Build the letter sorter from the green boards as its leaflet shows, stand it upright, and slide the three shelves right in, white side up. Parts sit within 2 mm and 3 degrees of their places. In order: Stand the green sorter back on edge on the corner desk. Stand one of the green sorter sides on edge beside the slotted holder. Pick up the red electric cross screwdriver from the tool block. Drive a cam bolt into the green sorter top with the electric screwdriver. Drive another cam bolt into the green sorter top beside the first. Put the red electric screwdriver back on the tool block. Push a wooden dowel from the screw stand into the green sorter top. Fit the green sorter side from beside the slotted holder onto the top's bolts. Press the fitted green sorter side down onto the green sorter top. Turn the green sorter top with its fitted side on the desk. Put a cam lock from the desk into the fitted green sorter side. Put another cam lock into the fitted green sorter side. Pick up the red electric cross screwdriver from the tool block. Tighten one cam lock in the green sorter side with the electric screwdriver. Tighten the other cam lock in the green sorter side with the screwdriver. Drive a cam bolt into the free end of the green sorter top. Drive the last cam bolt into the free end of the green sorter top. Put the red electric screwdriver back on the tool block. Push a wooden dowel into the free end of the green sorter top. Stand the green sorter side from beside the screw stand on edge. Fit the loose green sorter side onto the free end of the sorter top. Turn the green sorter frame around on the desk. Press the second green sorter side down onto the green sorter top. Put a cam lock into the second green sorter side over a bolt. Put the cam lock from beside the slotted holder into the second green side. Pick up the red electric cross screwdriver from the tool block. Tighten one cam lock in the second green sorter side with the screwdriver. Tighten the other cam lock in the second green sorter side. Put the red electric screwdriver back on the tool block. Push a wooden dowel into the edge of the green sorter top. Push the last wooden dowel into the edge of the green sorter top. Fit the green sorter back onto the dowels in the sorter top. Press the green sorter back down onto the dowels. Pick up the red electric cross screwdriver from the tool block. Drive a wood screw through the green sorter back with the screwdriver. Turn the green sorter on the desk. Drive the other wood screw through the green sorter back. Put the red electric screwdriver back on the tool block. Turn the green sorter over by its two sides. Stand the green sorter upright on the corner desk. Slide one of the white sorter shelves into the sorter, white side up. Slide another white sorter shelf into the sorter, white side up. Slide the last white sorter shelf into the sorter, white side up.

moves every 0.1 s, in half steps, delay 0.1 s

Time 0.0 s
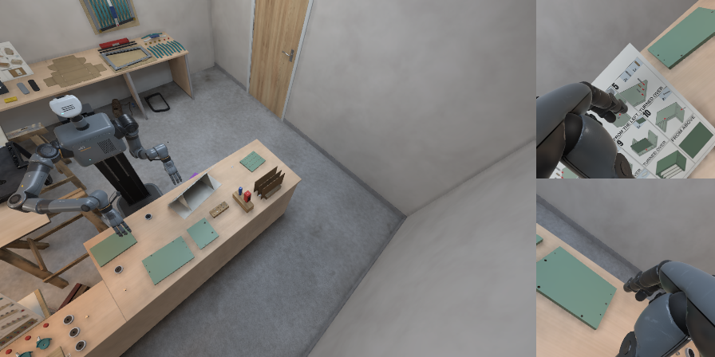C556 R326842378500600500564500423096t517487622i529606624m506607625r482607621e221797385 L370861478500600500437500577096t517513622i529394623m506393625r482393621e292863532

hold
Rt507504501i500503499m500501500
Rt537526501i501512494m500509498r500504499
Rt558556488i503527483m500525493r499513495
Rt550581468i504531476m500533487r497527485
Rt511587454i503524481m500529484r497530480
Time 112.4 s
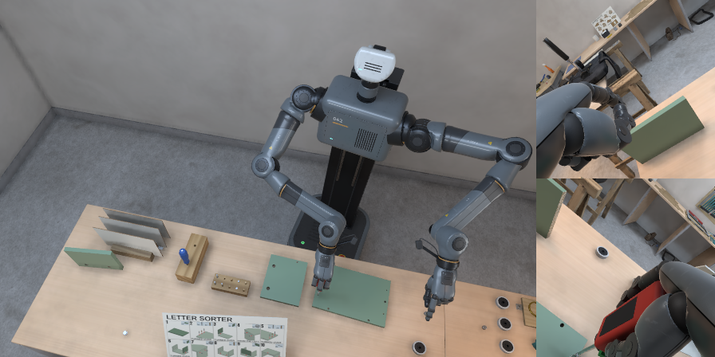C556 R550860376497600497478497403035t517520623i526570625m506572625r486565621e497816471 L629828348498599486516514598000t536423595i530390621m506460565r487462559e694760443

R502500507
hold
R499502502
R499504502
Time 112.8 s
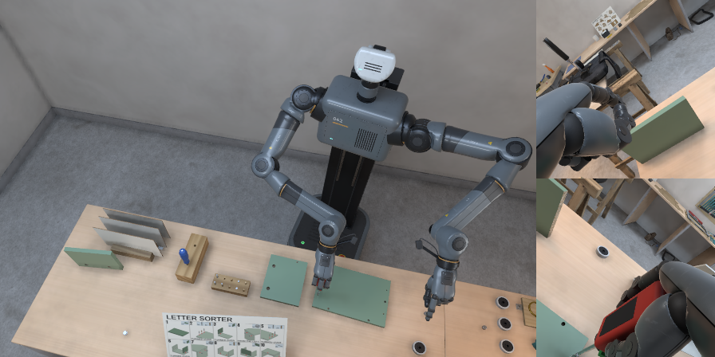C556 R550861377497600497478497403035t517520623i526570625m506572625r486565621e496816472 L629828348498599486516514598000t536423595i530390621m506460565r487462559e694760443

R500504503i497468487r499498499
R502502501
R500504500
R500504500
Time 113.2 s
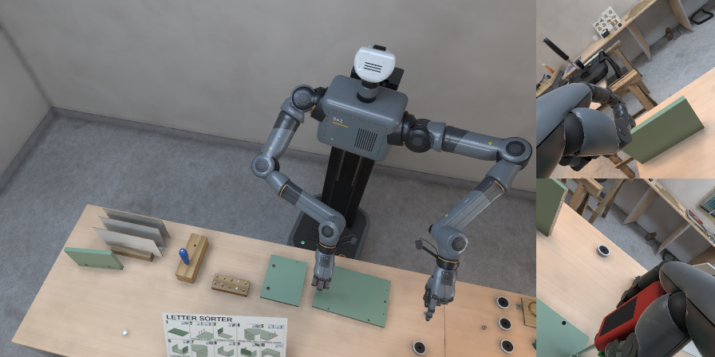C556 R550862377497600497478497403035t517520623i526570625m506572625r486565621e497817472 L629828348498599486516514598000t536423595i530390621m506460565r487462559e694760443

R500498500
R499498502
hold
hold
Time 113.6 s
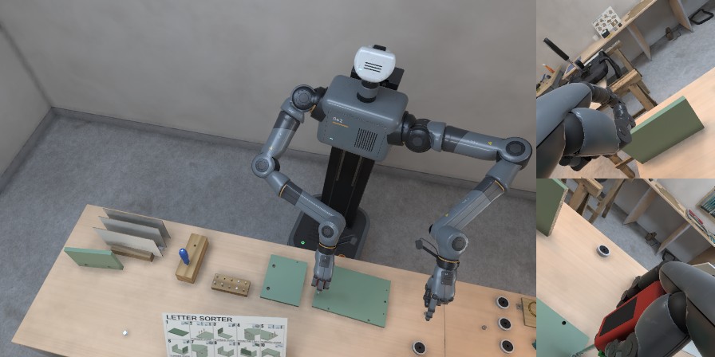C556 R550862377497600497478497403035t517520623i526570625m506572625r486565621e497817472 L629828348498599486516514598000t536423595i530390621m506460565r487462559e694760443

Rr499499500
hold
hold
R502500501m500477489r499498499
R502504501r499498499
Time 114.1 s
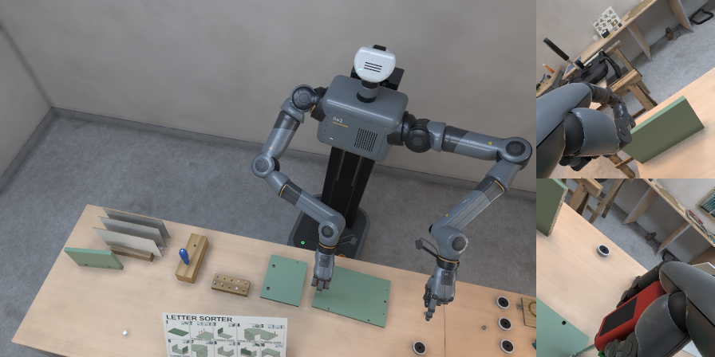C556 R550862377497600497478497403035t517520623i526570625m506572625r486565621e497817472 L629828348498599486516514598000t536423595i530390621m506460565r487462559e694760443

R500508500r499499499
R499508502r499499500
R499510502
Rm500477490r499499500
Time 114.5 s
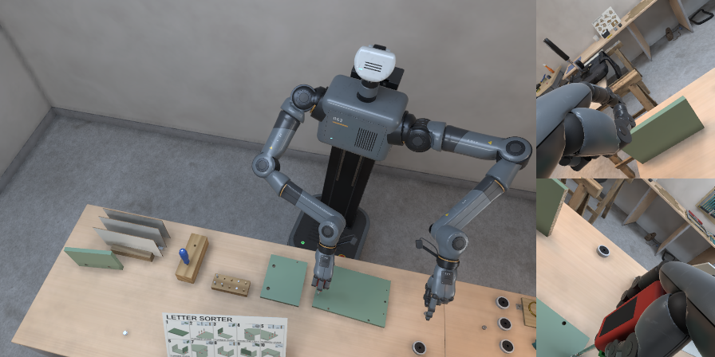C556 R550862377497600497478496403035t517519623i526570625m506572625r486565621e497817472 L629827348498599486516514598000t536423595i530390621m506460565r487462559e694760443

Rr499498499
R499512502r499498499
Rr499498500
Rr499499500
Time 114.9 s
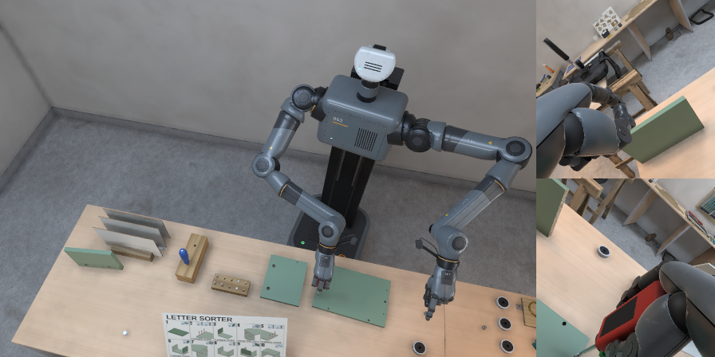C556 R550862377497600497478496402035t517520623i526570625m506573625r486565621e497817472 L629828348498599486516514598000t536423595i530390621m506460565r487462559e694760443

Rr499498500
Rr499498499
Rr499498499
Rr499498499
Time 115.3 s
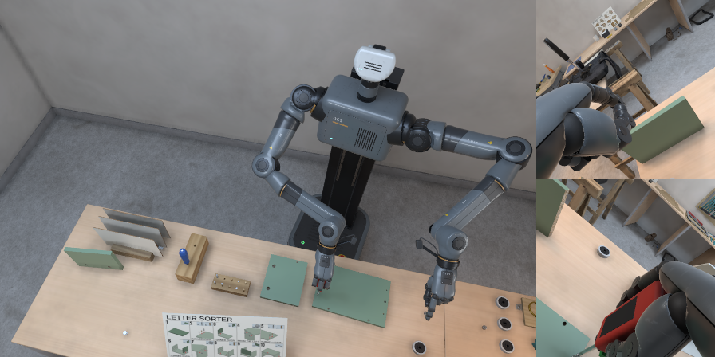C556 R550862377497600497478496402035t517520623i526570625m506573625r486565621e497817472 L629828348498599486516514598000t536423595i530390621m506460565r487462559e694760443

Rr499499500
Rr499499500
Rr499498500
Rr499498499
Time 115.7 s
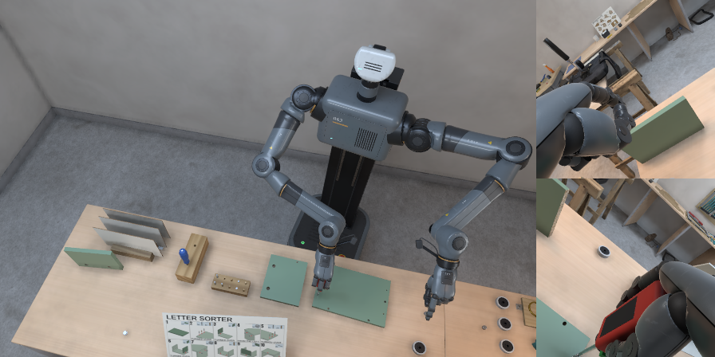C556 R550863377497600497478496402035t516520623i526570625m506573625r486565621e497817472 L629828348498599486516514598000t536423595i530390621m506460565r487462559e694760443

Rr499498499
Rt506542484r499498499
Rr499498500
Rr499498500
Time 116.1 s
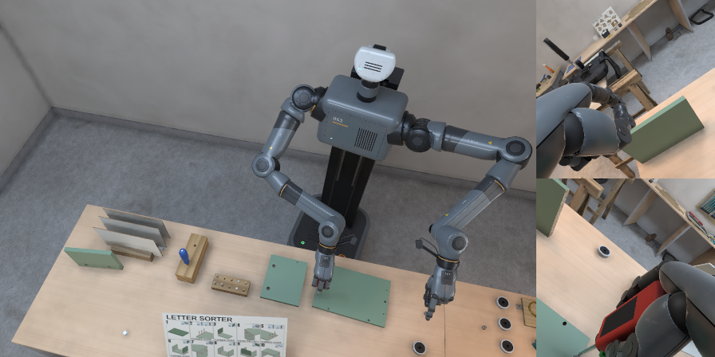C556 R550863377498600497478496402035t516520623i526570625m506573625r486565621e497817472 L629828348498599486516514598000t536423595i530390621m506460565r487462559e694760443

R499514502r499498500
R499520502r499498499
R497524503t507543484r499499499
R497528503r499499499
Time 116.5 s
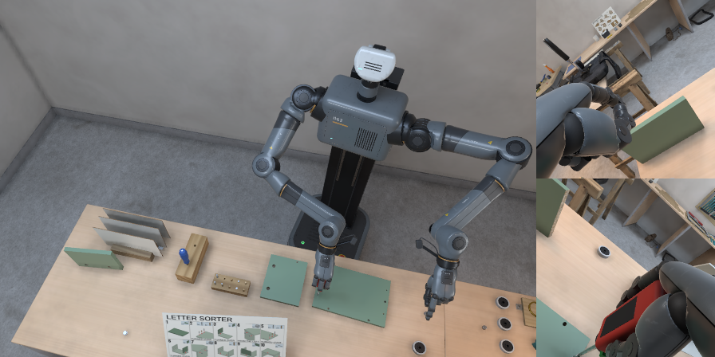C556 R550863377497600496479496402035t516519623i526570625m506572625r486565621e497817472 L629827348498599486516514598000t536423595i530390621m506460565r487462559e694759443

R496532502r499498500
R496532502t506545481i498470489m500481494
R496534502
hold
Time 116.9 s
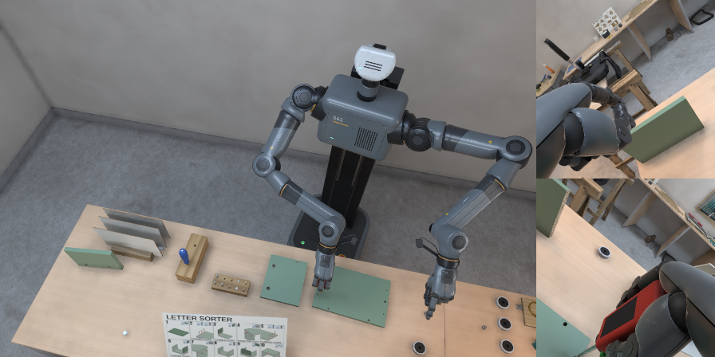C556 R550863377497600496479495402035t516520623i526570625m506573625r486565621e497817472 L630827348498599486516514598000t536423595i530390621m506460565r487462559e694760443

R493536502
hold
hold
R493534502
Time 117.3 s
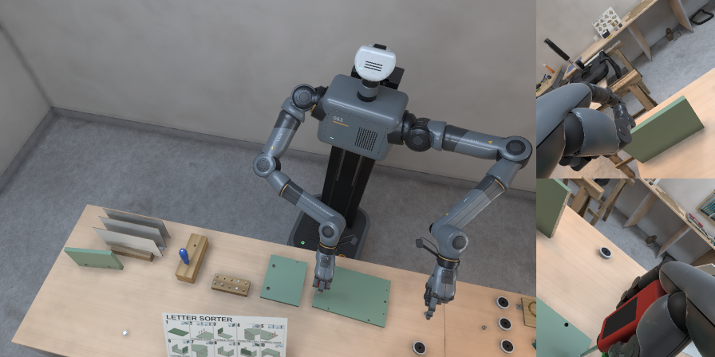C556 R551864377498600496479495402035t513520622i526570625m506574625r486566621e497818472 L630827348498599486516514598000t536423595i530390621m506460565r487462559e694760443

R493534502
R493536502
hold
hold
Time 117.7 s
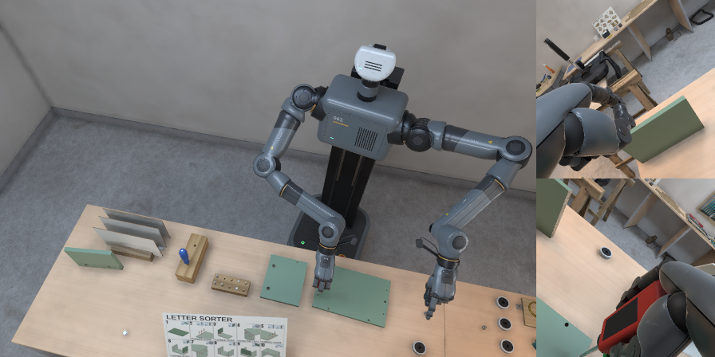C556 R551864377498600495479495402035t511520622i526569625m506574625r486566621e497818472 L630827348498599486516514598000t536423595i530390621m506460565r487462559e694760443

R492534504
R492536504
hold
Rt512545482
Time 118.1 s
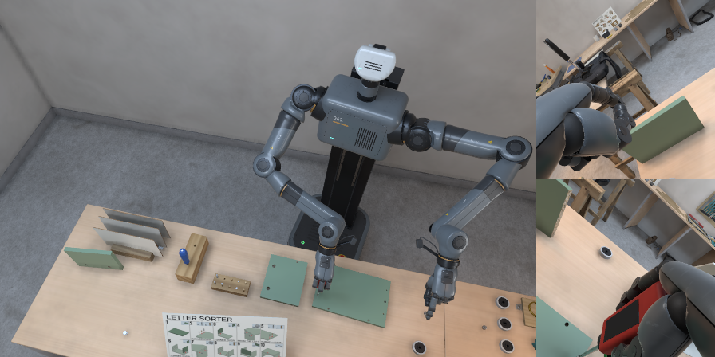C556 R551865377498600495480495402035t509519622i525568625m506574625r486567622e497818472 L630827348498599486516514598000t536423595i530390621m506460565r487462559e694760443

R493536502504504501500
hold
R493536505
hold
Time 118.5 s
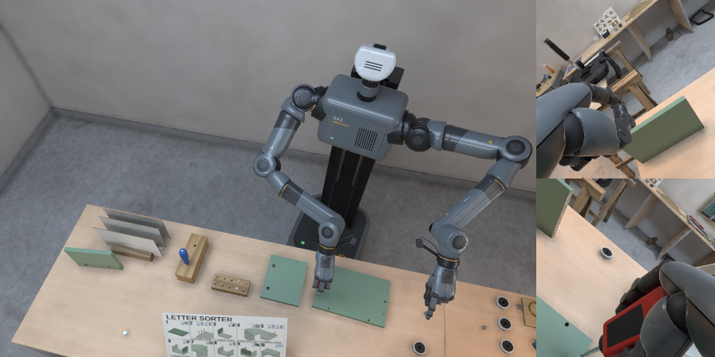C556 R551865377497600495481495402034t501518621i525564624m506574625r486568622e497818473 L630827348498599486516514598000t536423595i530390621m506460565r487462559e694760443

Rt519546484
hold
hold
hold
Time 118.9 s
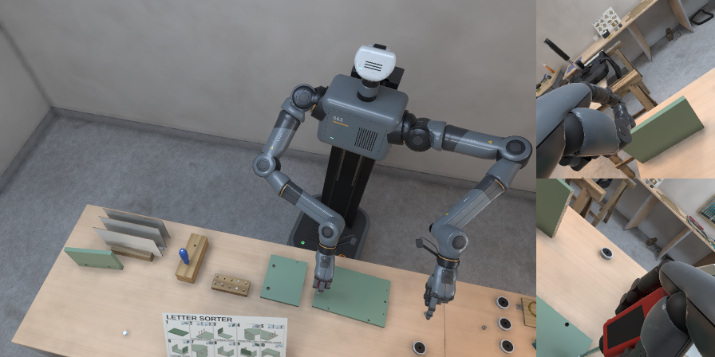C556 R551865377497600495481494402034t500518621i525564624m506574625r486568622e497818473 L630827348498599486516514598000t536423595i530390621m506460565r487462559e694760443

R492530504
R492522504
R493516502
R493508502
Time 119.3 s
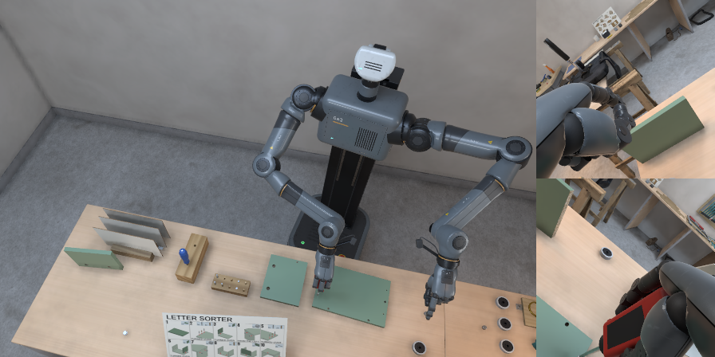C556 R551865377498600495480495402034t501518621i525564624m506574625r486568622e497818473 L630827348498599486516514598000t536423595i530390621m506460565r487462559e694760443

R495492503
R489474504t516546483m500481494r501492497
R465466507
R434468510
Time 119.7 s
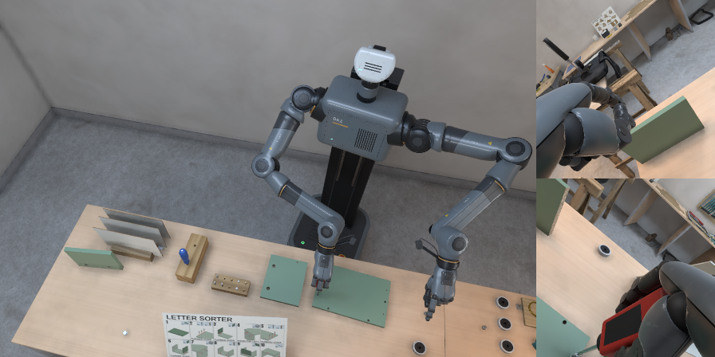C556 R548861377498600497479496402035t506517622i525565624m506572625r486565621e494817474 L629828347498599486516514598000t536423595i530390621m506460565r487462559e694759443

R408480517502502501500t512547482i498475489e444482536
R390488520e438478547
R382492519e440480554
R384492518t511547483r501494498e445478553
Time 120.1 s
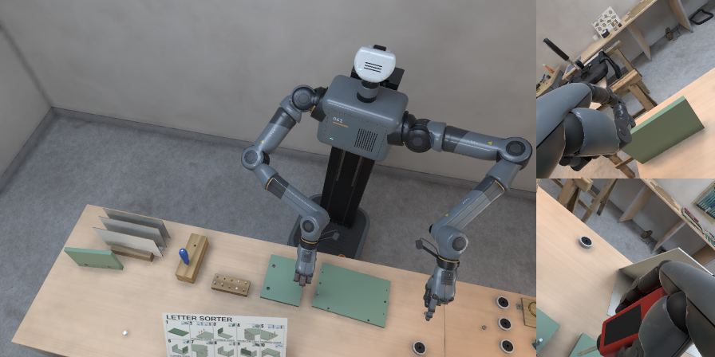C556 R530858380497600497478497403035t506517622i525565624m506572625r486565621e485814481 L629827348498599486516514598000t536423595i530390621m506460565r487462559e694759443

R385492519e451476553
R385490519502502501500e455472551
R384492521
R384492521500502503500t511547483
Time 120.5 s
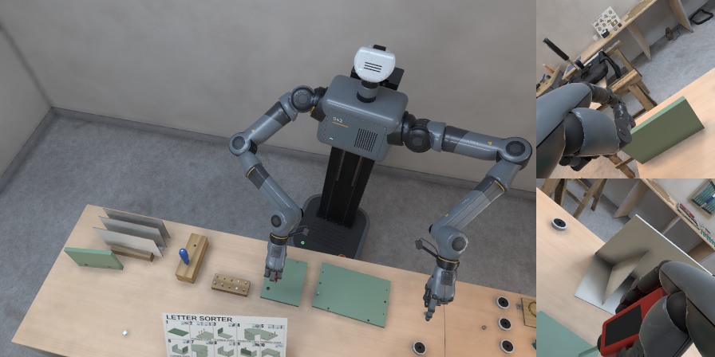C556 R501856385497600498477497403035t504517622i525565624m506573625r486566621e471808495 L629828348498599486516514598000t536423595i530390621m506460565r487462559e694760443

R384492521
R384492521
R384490521e476466535
R388492519502500501500e481466526
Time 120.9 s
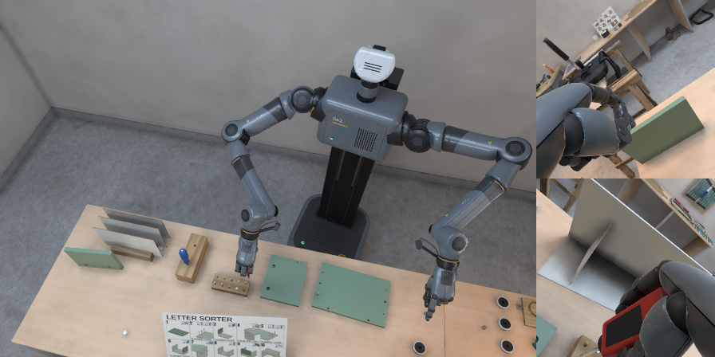C556 R476855389496600498477497403034t503518621i525564624m506573625r486566621e466801504 L629828348498599486516514598000t536423595i530390621m506460565r487462559e694759443

R395490517e486472520
R406492516500502503500t511546483e490478515
R430494512
R454494509
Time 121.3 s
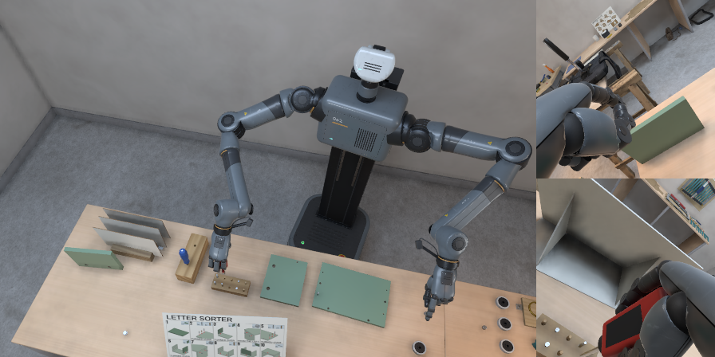C556 R453854392495600498476497403034t502518621i525564624m506573625r486567621e463797507 L629828348498599486516514598000t536423595i530390621m506460565r487462559e694759443

R478496505
hold
hold
hold
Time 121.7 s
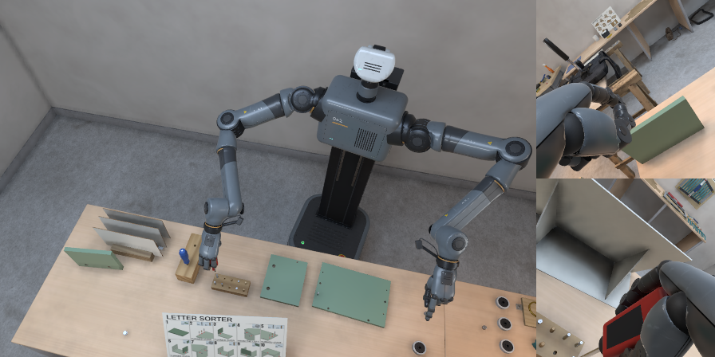C556 R449853393495600498476497403034t501518621i525564624m506573625r486567621e463796507 L629828348498599486516514598000t536423595i530390621m506460565r487462559e694760443

hold
R502506501497498497500
R503516503494494498500
R503518503496496499500
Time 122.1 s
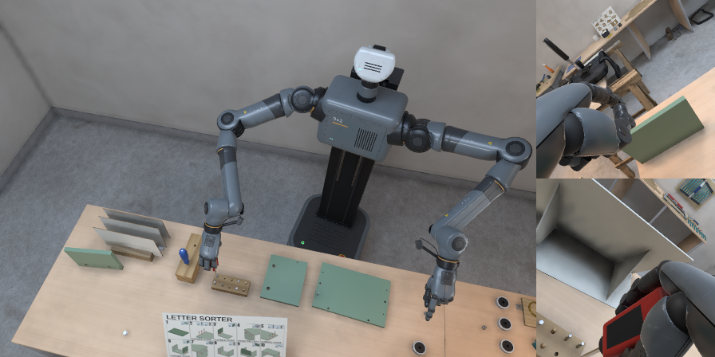C556 R449856393496600496478495403034t501518621i525564624m506573625r486567621e463797508 L629828348498599486516514598000t536423595i530390621m506460565r487462559e694760443

R502514501
R502508501
hold
hold
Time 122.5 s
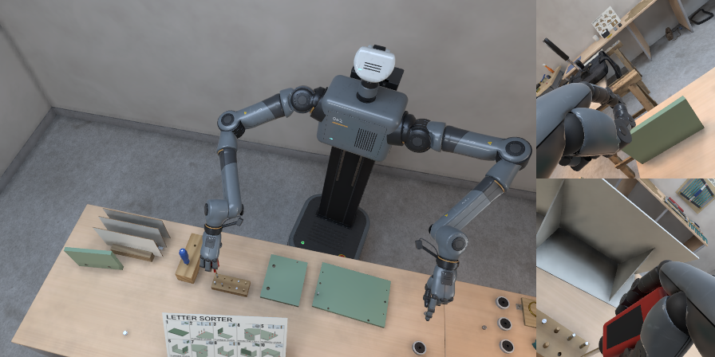C556 R450858393497600495478495403034t501518621i525564624m506573625r486567621e464798508 L629828347498599486516514598000t536423595i530390621m506460565r487462559e694760443

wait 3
R502500501
R502502501
R502504501
R502504501
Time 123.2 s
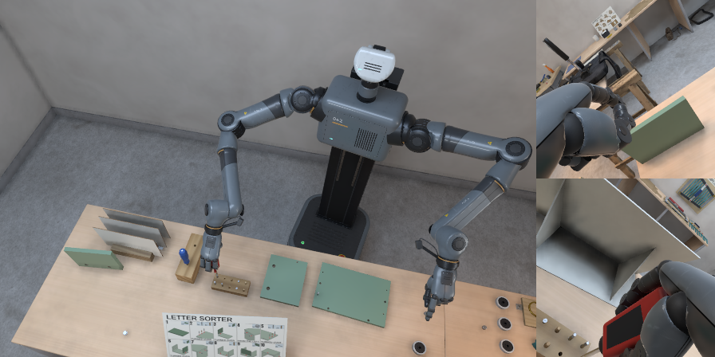C556 R450859393496600495478495403034t501518621i525564624m506573625r486567621e464799508 L629828348498599486516514598000t536423595i530390621m506460565r487462559e694760443

R502506501
R502506501
R500506503
R500494500
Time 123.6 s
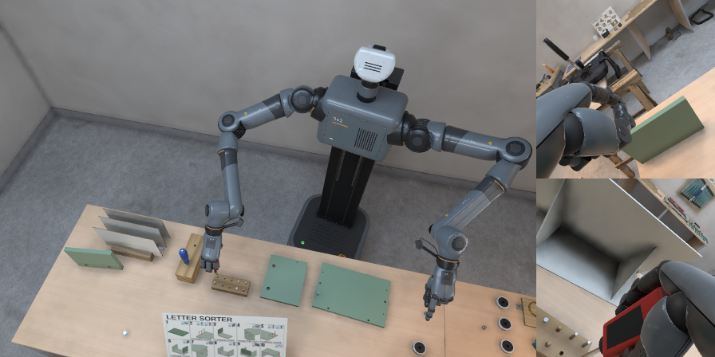C556 R450860393496600495478495403034t501518621i525564624m506573625r486567621e464799508 L629828348498599486516514598000t536423595i530390621m506460565r487462559e694760443

hold
hold
hold
hold
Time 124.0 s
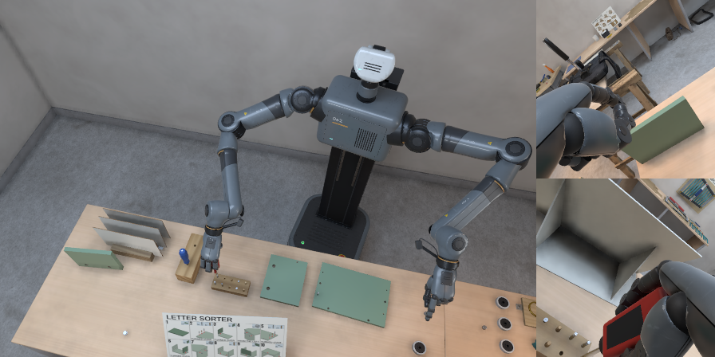C556 R450860393497600496478495403034t501518621i525564624m506573625r486567621e464799508 L629828347498599486516514598000t536423595i530390621m506460565r487462559e694760443

hold
R502502501
R502506501
hold
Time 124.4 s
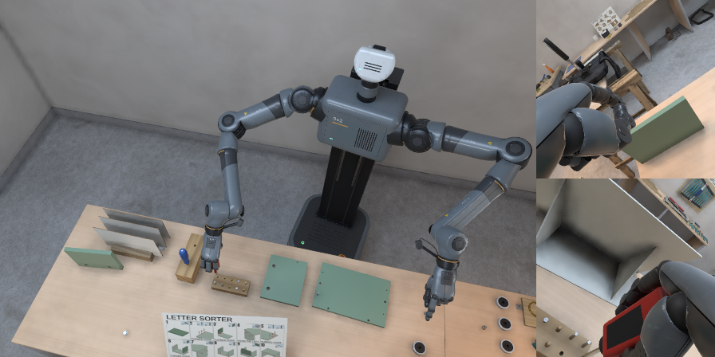C556 R450860393496600495478495403034t501518621i525564624m506573625r486567621e464799508 L629828348498599486516514598000t536423595i530390621m506460565r487462559e694760443

R499504502
R499504502
hold
hold
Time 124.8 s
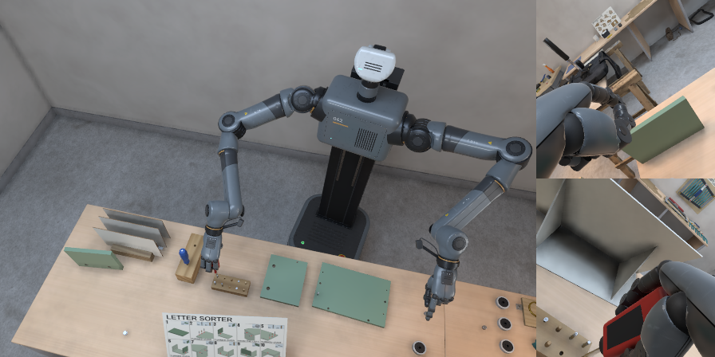C556 R450860393496600495478495403034t500518621i525563624m506573625r486567621e464800508 L629828348498599486516514598000t536423595i530390621m506460565r487462559e694760443

hold
hold
hold
R500494500
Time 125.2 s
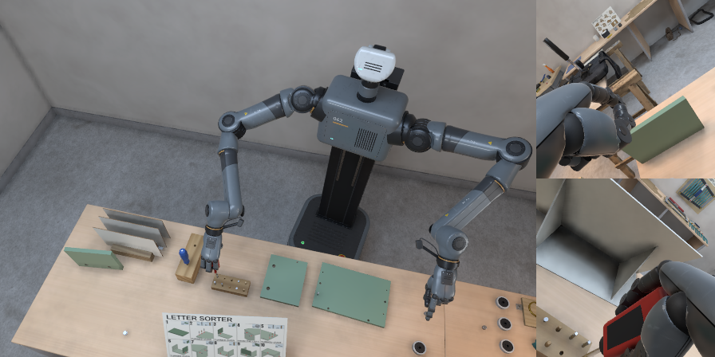C556 R450860393496600495478495403033t500518621i525563624m506573625r486567621e464800508 L629828348498599486516514598000t536423595i530390621m506460565r487462559e694760443

R500482500
R498466499
R500454500
R502446501
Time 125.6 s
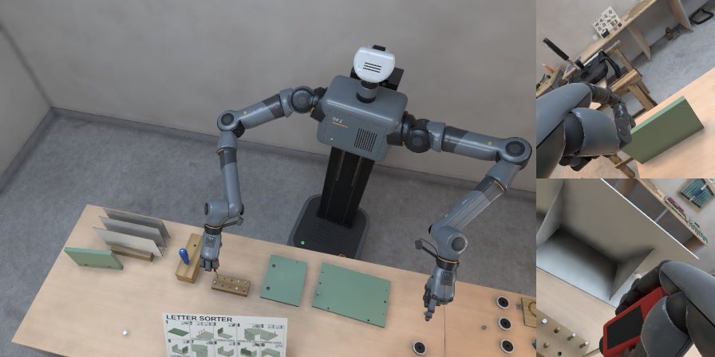C556 R450856393497600496478495403034t500518621i525563624m506573625r486567621e463798508 L629828347498599486516514598000t536423595i530390621m506460565r487462559e694760443

R502446501
R500466500t515545484i498477490m500481493r501493498
hold
hold
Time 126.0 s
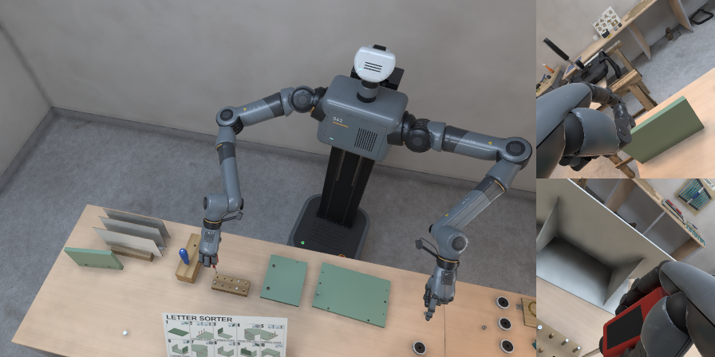C556 R450848393496600496478495403034t501518621i525563624m506573625r486567621e462794509 L629828348498599486516514598000t536423595i530390621m506460565r487462559e694760443

R500496500
hold
R512496502
R530498501
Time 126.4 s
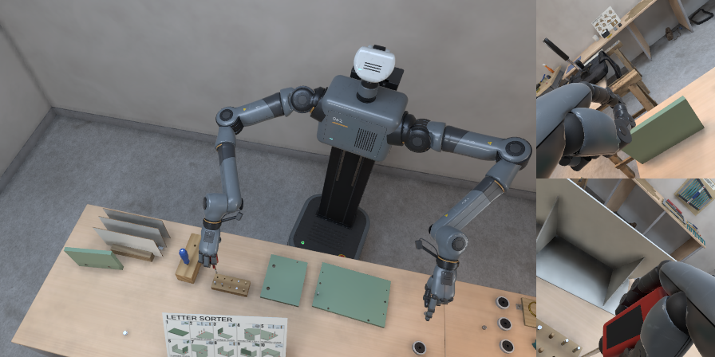C556 R451848393496600495478495403034t501518621i525564624m506573625r486567621e462794509 L629828348498599486516514598000t536423595i530390621m506460565r487462559e694760443

R557500503
R584502505
R604504506
R614502506e507518495
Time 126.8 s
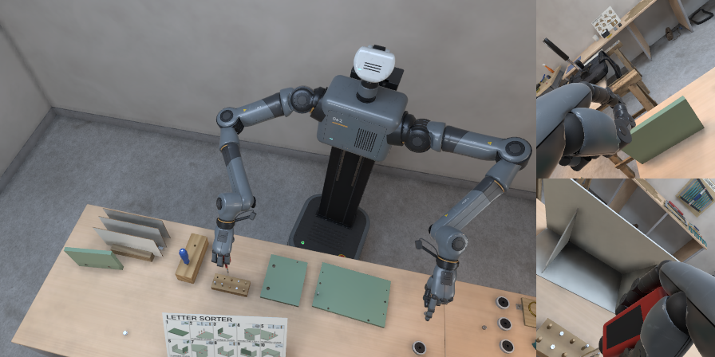C556 R467849394496600495478495403034t501518621i525564624m506573625r486567621e463798510 L629828348498599486516514598000t536423595i530390621m506460565r487462559e694760443

R617504506e509520486
R617504506e513526482
R617504506e516530474
R620504506e520534470
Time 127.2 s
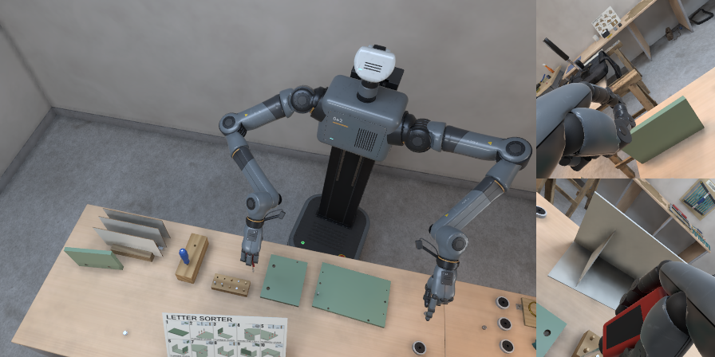C556 R493850396496600496478495403034t501518621i525564624m506573625r486567621e466803507 L629828348498599486516514598000t536423595i530390621m506460565r487462559e694759442

R617504506e524534462
R617504506e529534459
R617504506e534534453
R620504506e539534449
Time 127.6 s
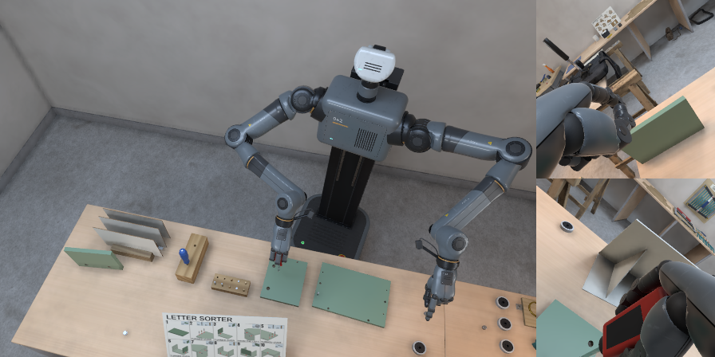C556 R516852397496600496478495403034t501518621i525564624m506573625r486567621e470809500 L629828348498599486516514598000t536423595i530390621m506460565r487462559e694760443

R620504506e545532446
R617502506501500498500e550530446
R613504508e555526447
R604502506e555522452
